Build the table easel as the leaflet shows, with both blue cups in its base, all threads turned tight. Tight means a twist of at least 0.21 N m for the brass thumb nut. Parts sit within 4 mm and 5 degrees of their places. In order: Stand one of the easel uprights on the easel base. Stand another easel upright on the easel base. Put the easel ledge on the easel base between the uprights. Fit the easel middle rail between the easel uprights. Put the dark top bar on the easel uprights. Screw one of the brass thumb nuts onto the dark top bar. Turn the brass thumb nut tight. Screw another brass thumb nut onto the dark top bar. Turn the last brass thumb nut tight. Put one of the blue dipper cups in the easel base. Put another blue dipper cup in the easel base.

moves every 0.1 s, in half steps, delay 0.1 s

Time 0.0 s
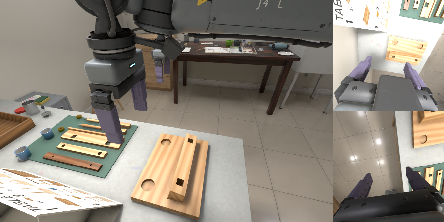C534 R497573426500600500470500405094e585499423 L482550313500600500530500595094e569506299

hold
B500499501
B500497505
B500495509
B499492514
B499489519
B499486524
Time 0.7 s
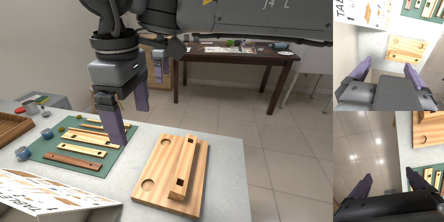C534 R495573424500600500473500404094e584499425 L485550311500600500526500596094e573506300

B499483528
B499480532
B500478536
B500476541
B499473545
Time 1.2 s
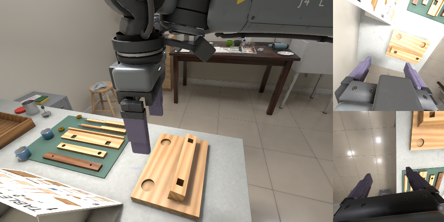C534 R492573420500600500486500401094e579499432 L495550306500600500514500599094e584506306

B499471548
B499469552
B499467556
B499464560
B500462563
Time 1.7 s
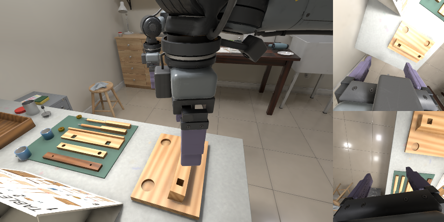C534 R487573412500600500504500400094e572499438 L511550300500600500496500600094e598506316

B500461566
B500459568
B500458571
B500456573
B500455576
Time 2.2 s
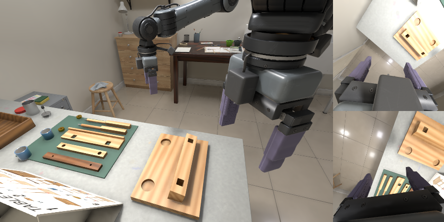C534 R484573399500600500529500404094e558499447 L536550298500600500471500596094e615506335

B500453578
B500452579
B500452581
B500452582
B500450584
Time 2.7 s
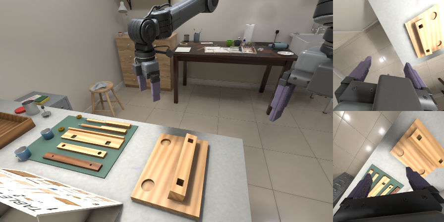C534 R484573384500600500557500418094e541499452 L564550303500600500443500582094e628506362

B500450584
B500450584
B501450584
B501449584
B500450584
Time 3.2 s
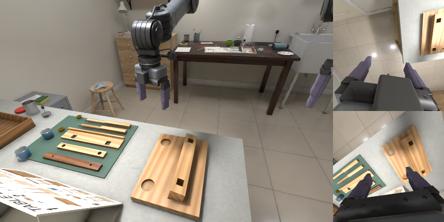C534 R490573367500600500582500443094e517499450 L593550319500600500418500557094e632506401

B500450583
B500451583
B500451582
B500452580
B500453578
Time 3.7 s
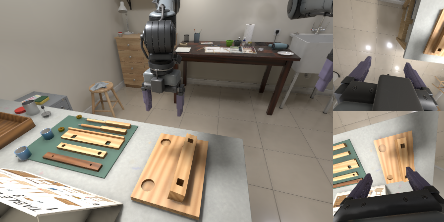C534 R500573354500600500596500472094e499499442 L613550342500600500404500528094e624506432

B500455576
B500456575
B500457573
B500458569
B500460567
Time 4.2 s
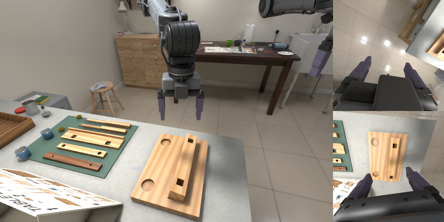C534 R513573346500600500600500501094e487499430 L624550368500600500400500499094e609506456

B499462564
B499464561
B499466557
B500468554
B500470550
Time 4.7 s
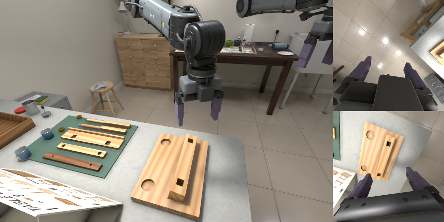C534 R524573343500600500597500525094e479499418 L627550390500600500403500475094e592506472

B499472547
B499474543
B499477538
B499480534
B499482530
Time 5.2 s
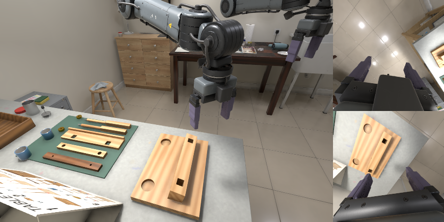C534 R532573341500600500591500541094e475499409 L626550405500600500409500459094e579506480

B499485525
B499488520
B500491516
B500493512
B500496507
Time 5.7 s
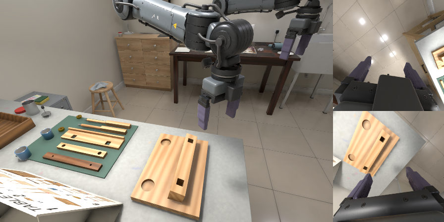C534 R537573342500600500587500548094e474499405 L625550413500600500413500452094e572506483

hold
hold
hold
hold
hold
R499500497498500499500
